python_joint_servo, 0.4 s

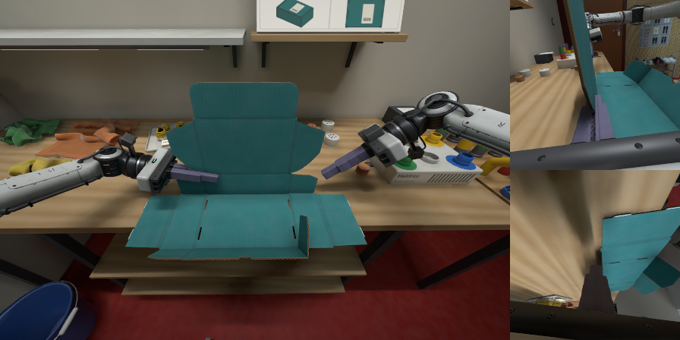R joints 91 43 -92 69 -44 76 -64, 540 -138 873, -11 71 -69, -98 3 19, 0. L joints 59 67 -74 92 -18 57 -94, 480 170 874, 14 -97 -20, -99 -15 6, 3. Torso joints 235. Base. Head 8 42. Camera 153 12 1211, 74 10 -67, 14 -99 0
right.servo_j([1.583, 0.749, -1.614, 1.212, -0.765, 1.328, -1.112])
right.gripper.move(0.000)
left.servo_j([1.037, 1.178, -1.295, 1.597, -0.310, 0.995, -1.635])
left.gripper.move(0.003)
torso.move(0.235)
base.move(0.000, 0.000, 0.000)
head.move(0.140, 0.732)

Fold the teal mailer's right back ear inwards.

right.servo_j([1.500, 0.774, -1.594, 1.366, -0.785, 1.187, -1.332])
right.gripper.move(0.001)
left.servo_j([1.035, 1.180, -1.297, 1.602, -0.317, 0.987, -1.640])
left.gripper.move(0.000)
torso.move(0.238)
